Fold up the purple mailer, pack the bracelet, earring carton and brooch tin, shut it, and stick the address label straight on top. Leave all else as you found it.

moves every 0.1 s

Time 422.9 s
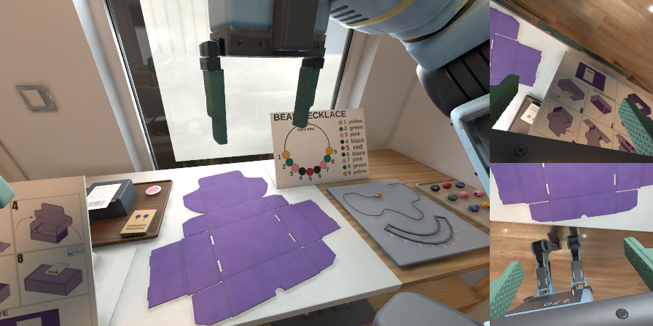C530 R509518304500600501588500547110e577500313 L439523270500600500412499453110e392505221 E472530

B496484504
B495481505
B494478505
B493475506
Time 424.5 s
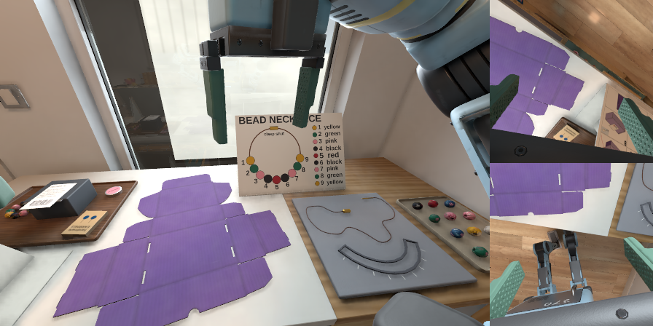C530 R509518304499600501588500547110e576500312 L439523270499600500412499453110e392505221 E472530

B489461509
B489462509
B489464509
B490465508
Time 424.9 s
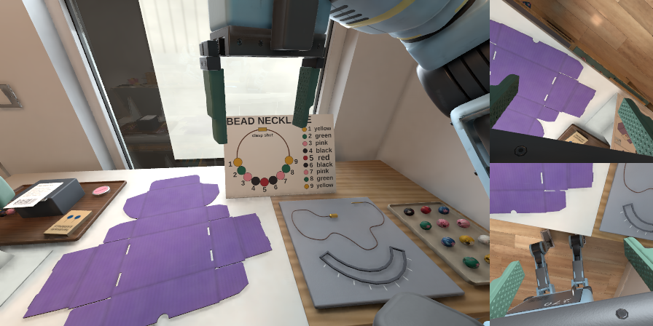C530 R509518304499600501588500547110e576500312 L439523270499600500412499453110e392505221 E472530

B491467508
B491469507
B492471507
B493474506
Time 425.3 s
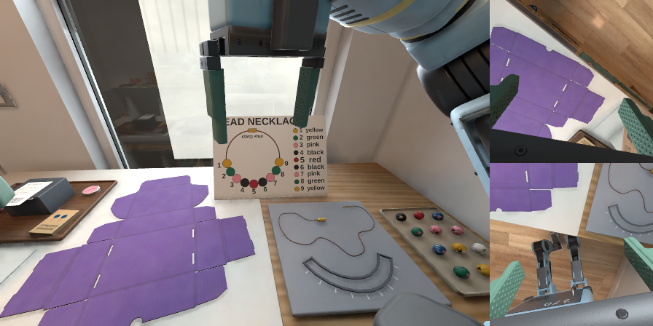C530 R509518304499600501588500547110e576500313 L439523270499600500412499453110e392505221 E472530

B493477506
B494479505
B495482505
B496485504
